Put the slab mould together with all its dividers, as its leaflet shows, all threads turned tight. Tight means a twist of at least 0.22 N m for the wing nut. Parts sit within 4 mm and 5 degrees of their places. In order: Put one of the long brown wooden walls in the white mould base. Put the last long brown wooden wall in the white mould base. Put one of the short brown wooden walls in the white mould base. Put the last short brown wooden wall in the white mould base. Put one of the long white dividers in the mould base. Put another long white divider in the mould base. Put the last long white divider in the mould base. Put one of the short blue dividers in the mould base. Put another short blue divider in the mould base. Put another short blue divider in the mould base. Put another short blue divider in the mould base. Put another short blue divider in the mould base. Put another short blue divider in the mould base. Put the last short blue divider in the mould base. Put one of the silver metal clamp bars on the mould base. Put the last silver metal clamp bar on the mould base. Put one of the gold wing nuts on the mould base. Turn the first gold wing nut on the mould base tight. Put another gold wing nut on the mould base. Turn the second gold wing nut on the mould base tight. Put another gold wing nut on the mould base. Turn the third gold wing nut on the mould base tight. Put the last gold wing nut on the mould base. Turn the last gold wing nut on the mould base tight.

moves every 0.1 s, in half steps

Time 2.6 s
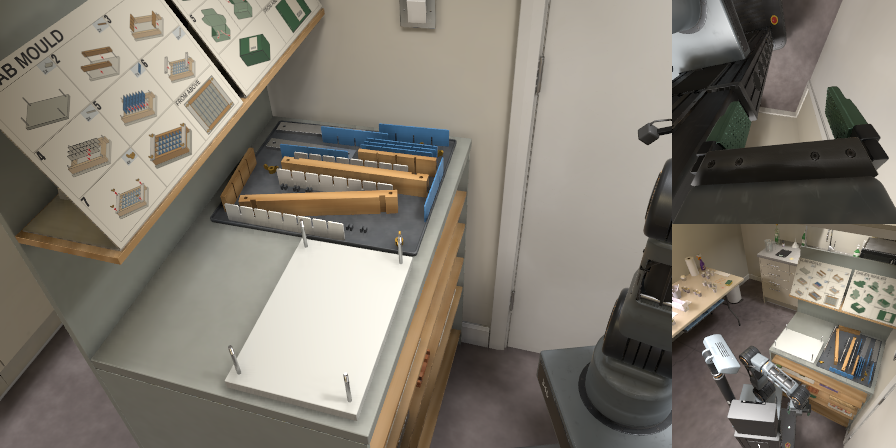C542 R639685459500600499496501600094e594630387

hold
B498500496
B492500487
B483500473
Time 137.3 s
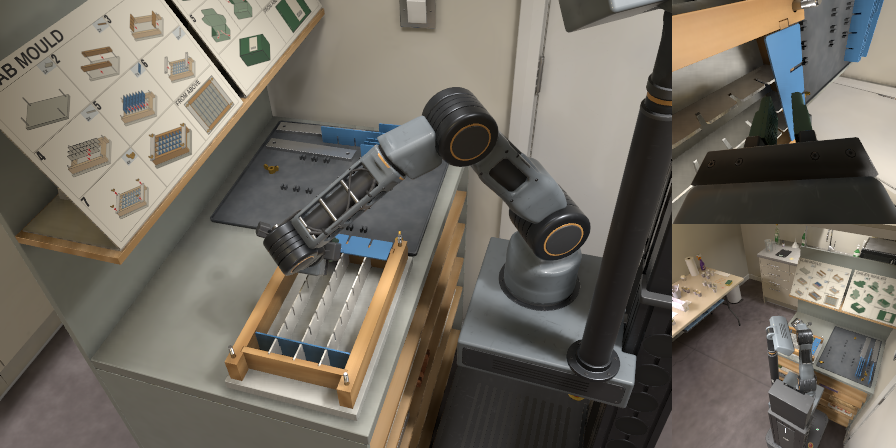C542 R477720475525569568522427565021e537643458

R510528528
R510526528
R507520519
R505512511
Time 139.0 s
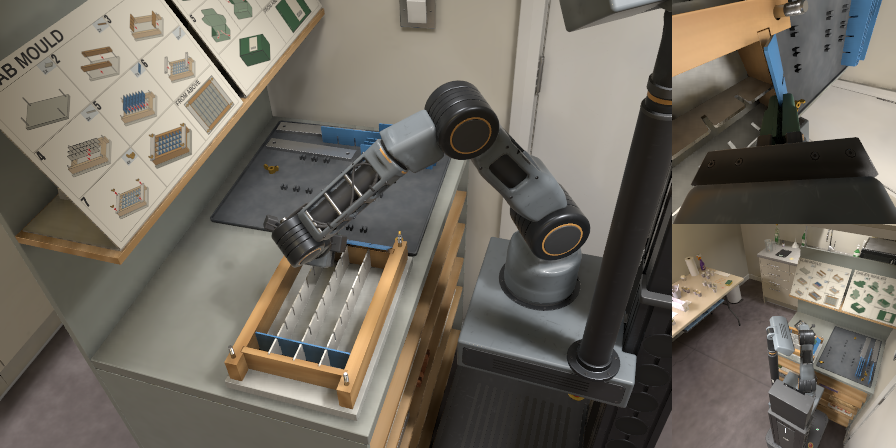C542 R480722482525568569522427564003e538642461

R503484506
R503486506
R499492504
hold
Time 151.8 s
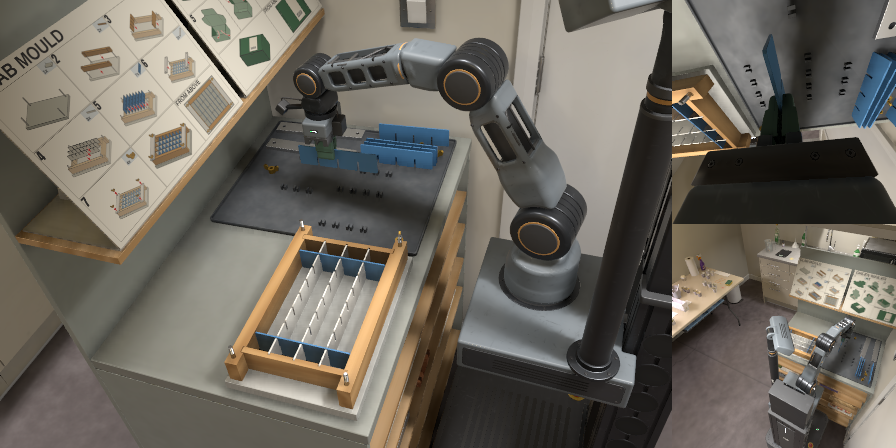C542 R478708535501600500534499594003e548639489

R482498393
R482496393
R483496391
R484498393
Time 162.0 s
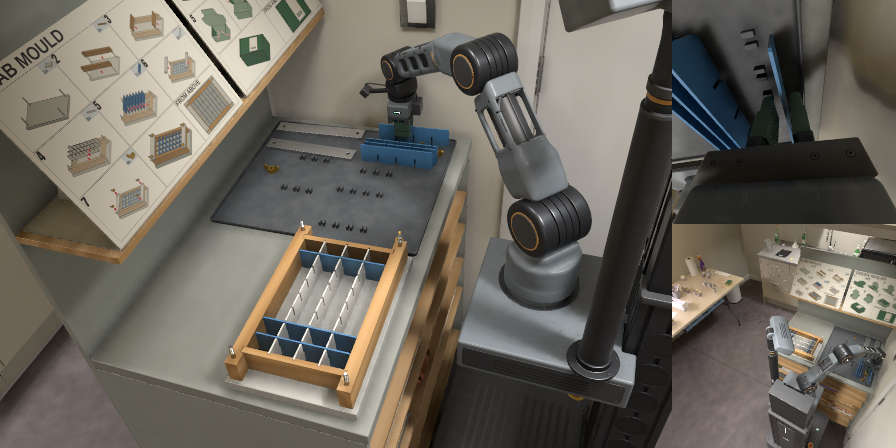C542 R524735590503600506532493595014e557650517

hold
hold
hold
hold
hold
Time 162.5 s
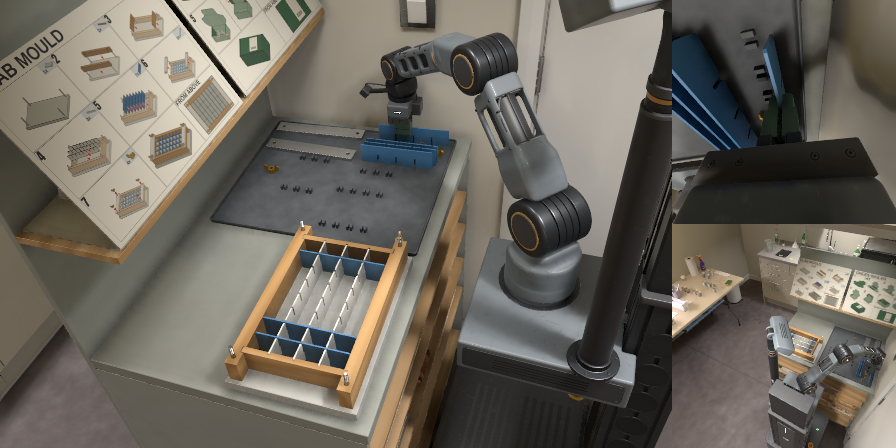C542 R524735590503600506532493595003e557650517

R497468494
R492438483
R484426457
R473432434
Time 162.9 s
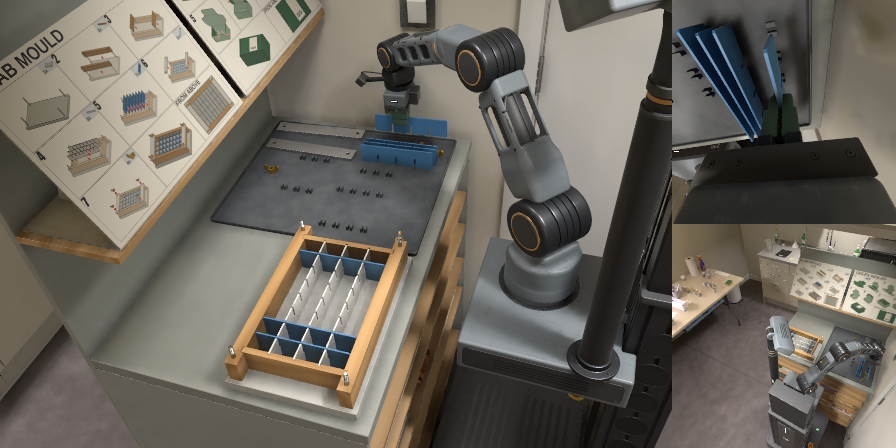C542 R522722584503600506532493594003e558645511

R465446415498500500500
R462464406
R459476402
R459484400496500501500
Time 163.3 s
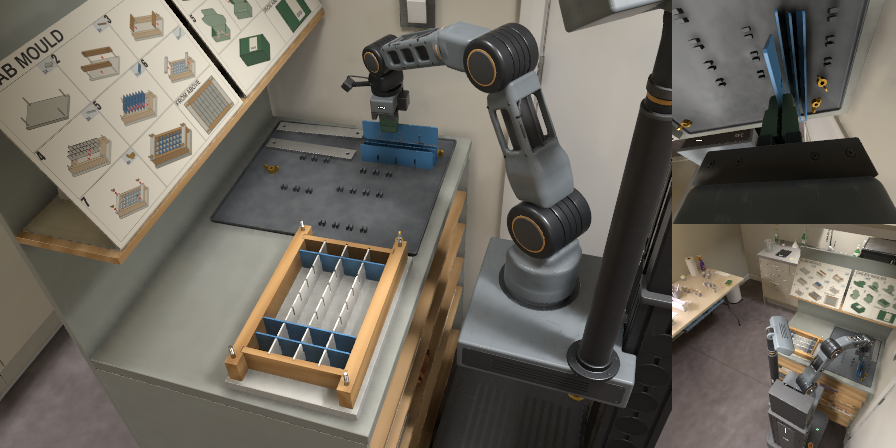C542 R513715563503600506532493595003e560637497

R459488398
R458490397
R458490397498502500500
R459492400
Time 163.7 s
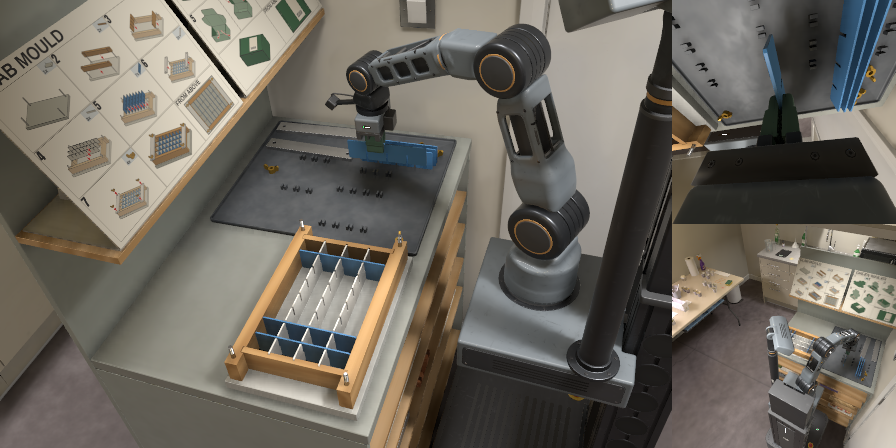C542 R504712540503600505533495594003e562633486

R459492400496500501500
R458490397
R458490397
R457490399
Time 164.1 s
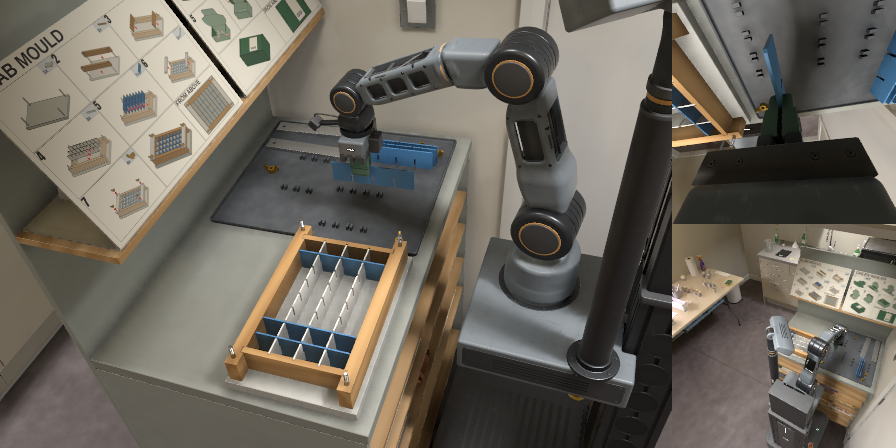C542 R495710518502600504533496594003e564631478

R457492399496502501500
R458492397
R459490400
R458490397
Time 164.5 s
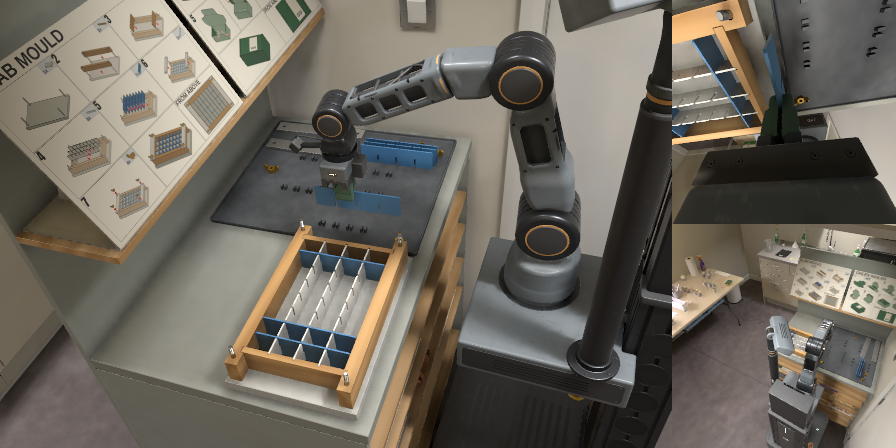C542 R486708496502600503533497594003e564630474

R456492397496500501500
R455494399
R457506401
R460522408498500500500
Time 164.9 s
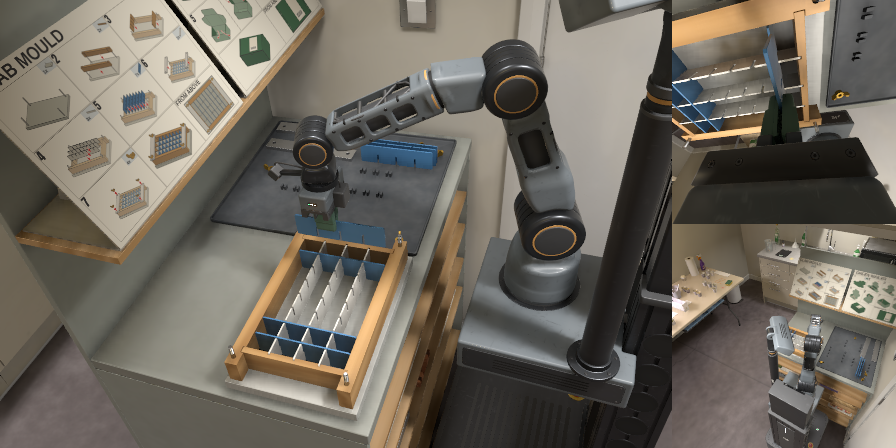C542 R477708474501600502533498594003e559632470

R471540433
R485548464498500502500
R494532485
hold
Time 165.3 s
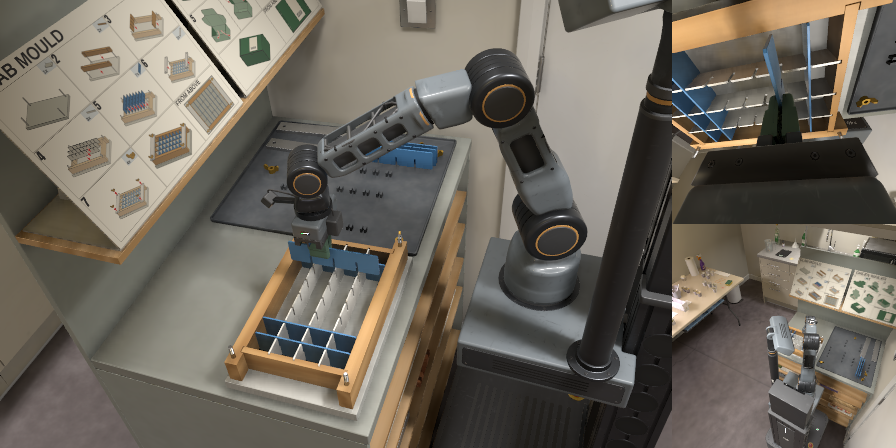C542 R474715466501600501533499594003e553634468

hold
R500500502
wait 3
R500502500
R502506500
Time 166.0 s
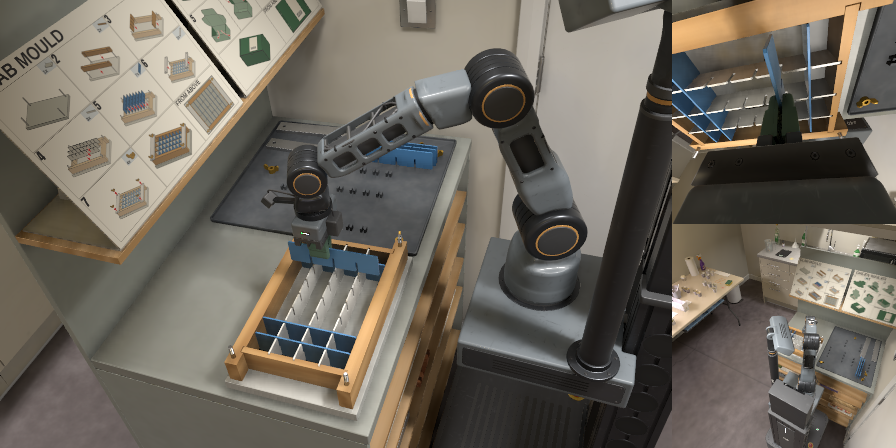C542 R474716466501600500533499594003e553634468

R502520500
R500532500
R498538500
R500538500
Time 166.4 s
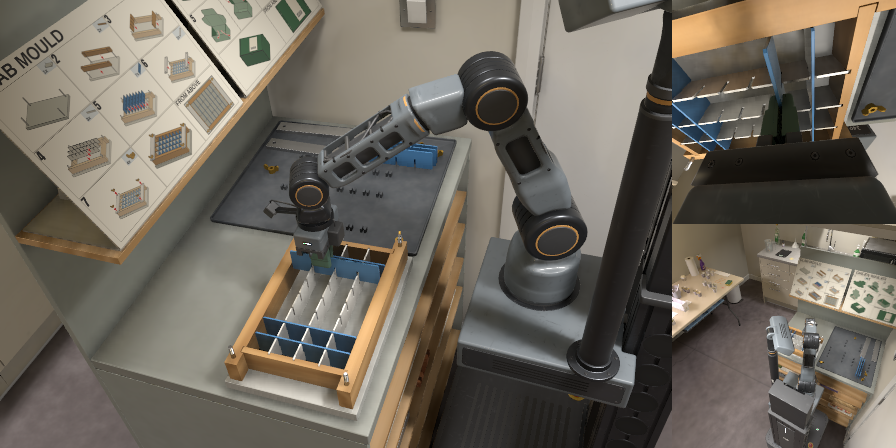C542 R474722466501600500533499594003e550635468

R500538500
R500536500
R500528500
R500518500
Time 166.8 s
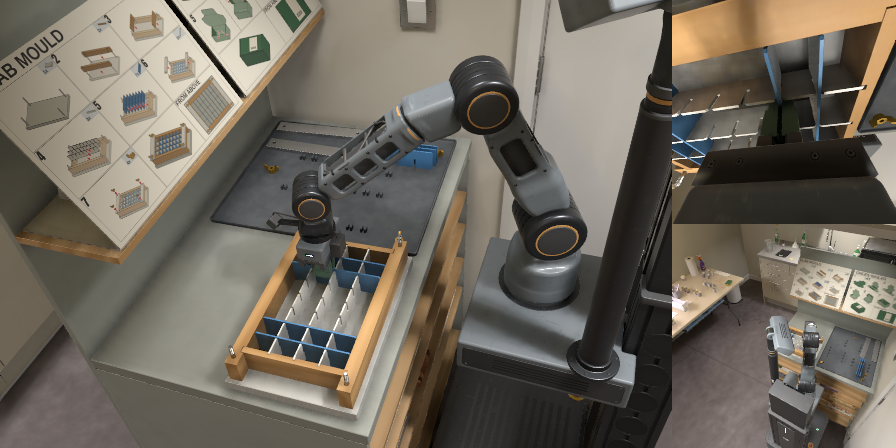C542 R474730466501600500533499594003e547636468

R500510502
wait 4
R500500500
hold
hold
hold
R500500500500500500511
hold
hold
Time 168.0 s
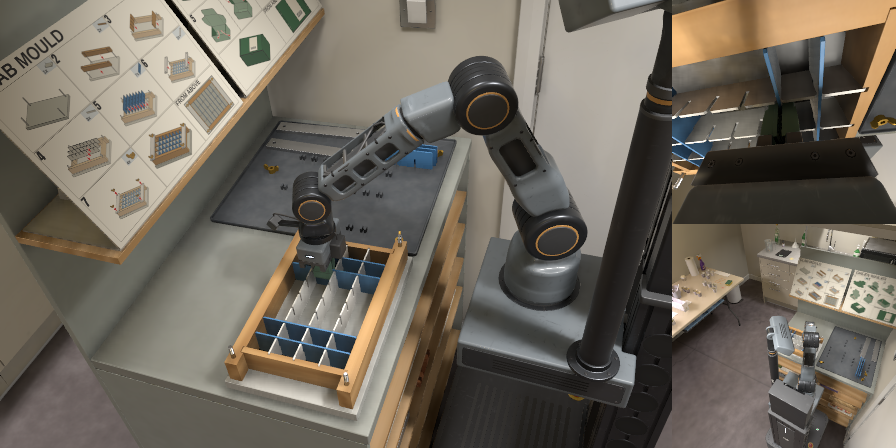C542 R474730466501600500533499594003e547636468

hold
hold
hold
hold
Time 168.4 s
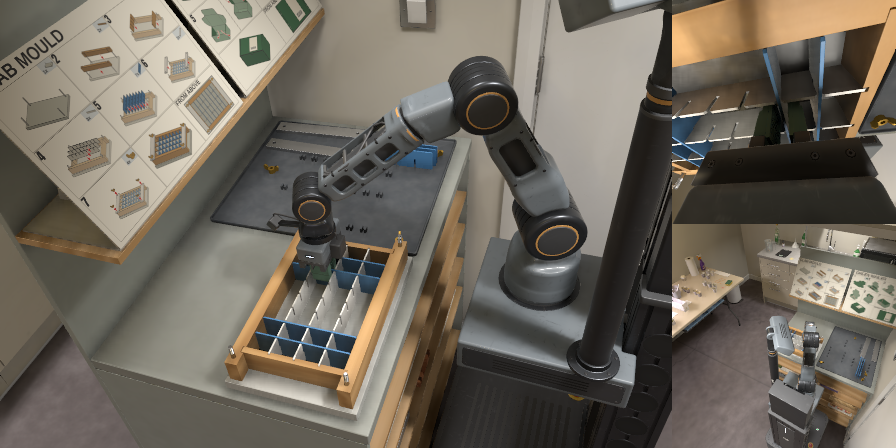C542 R474730466501600500533499594014e547636468

hold
hold
hold
hold
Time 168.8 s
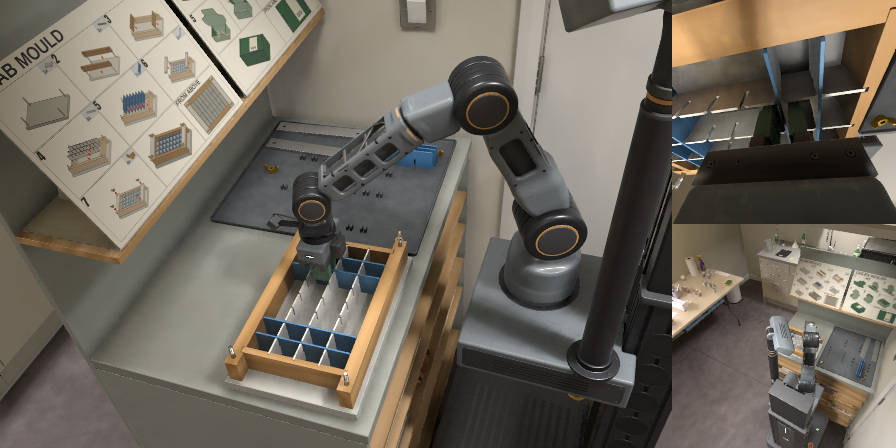C542 R474730466501600500533499594014e547636468

hold
R500472502
R503444506
R524442530
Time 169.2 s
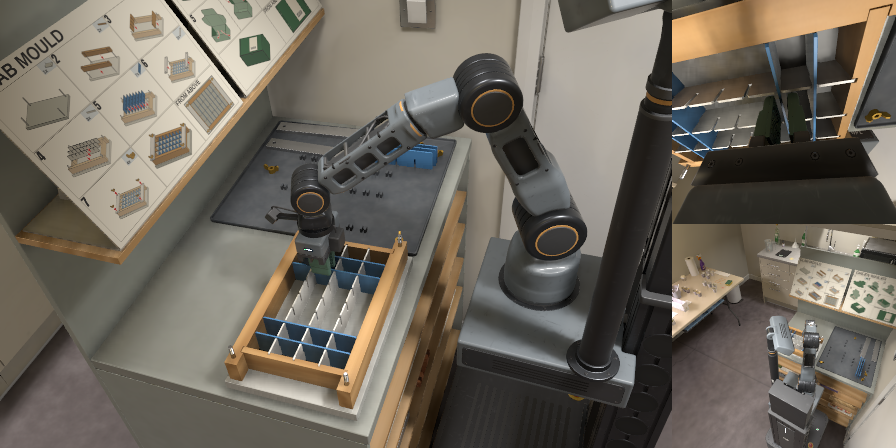C542 R474724467501600500533499594014e550635468

R545454557500500500505
R556476574
R564494579
R566504582
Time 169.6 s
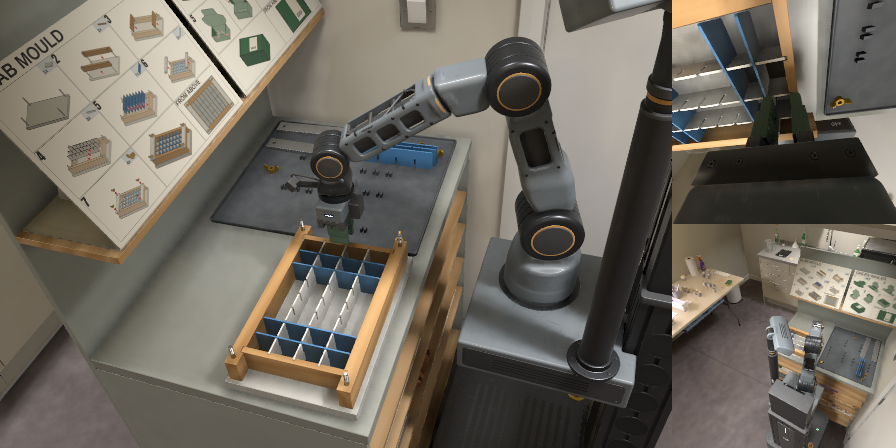C542 R486718482501600500533500594019e562631471

R565506584
R563506583
R563506583
R565506584
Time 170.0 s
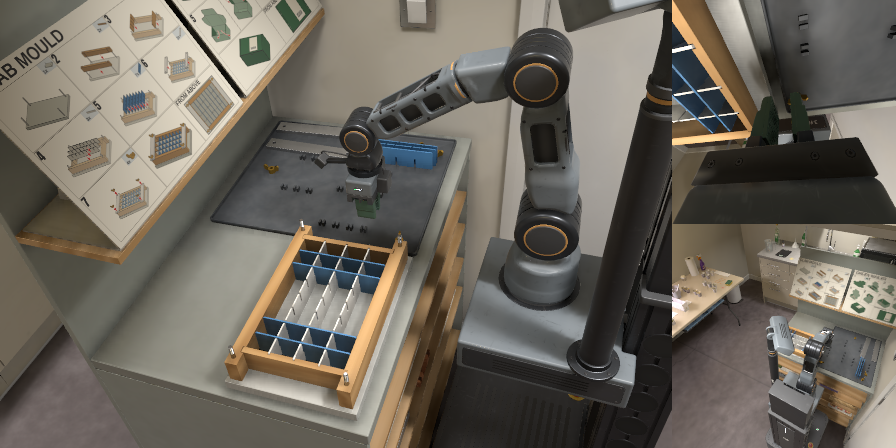C542 R500719500500600500533500594019e570629473

R565506584
R565506584
R565506586
R565506586
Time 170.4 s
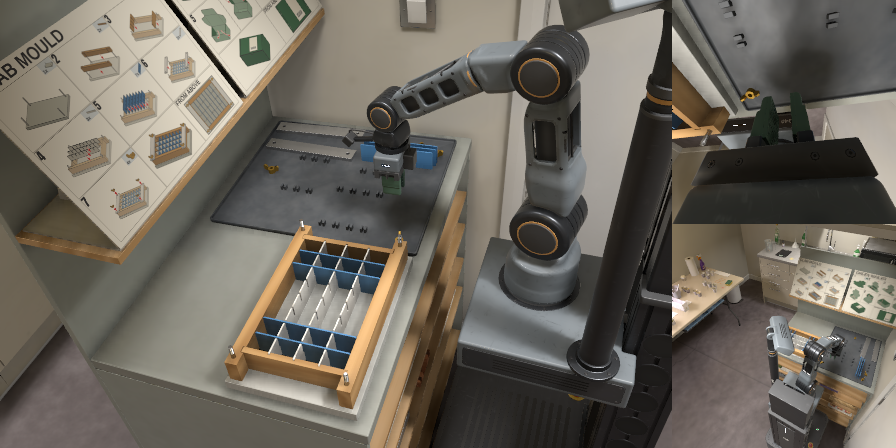C542 R514720519500600499533500594019e574629474

R565506584
R565506584
R565506584
R565506586
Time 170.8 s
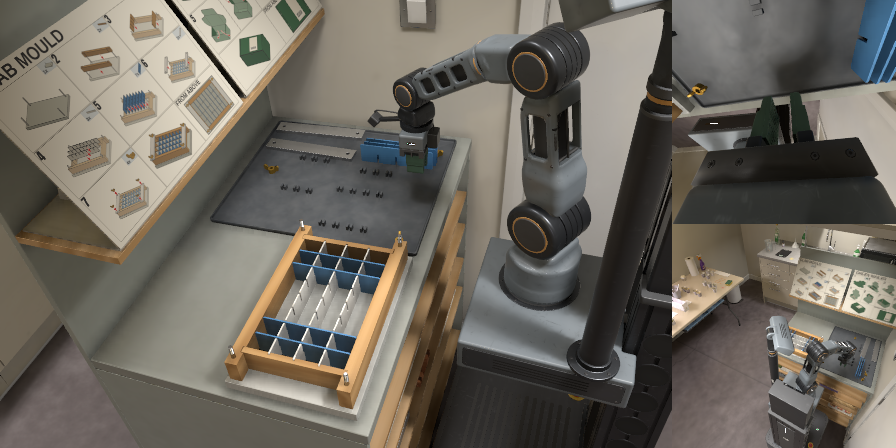C542 R527721534500600499533501594019e574629478

R563506585
R565508584
R562512581
R546524561
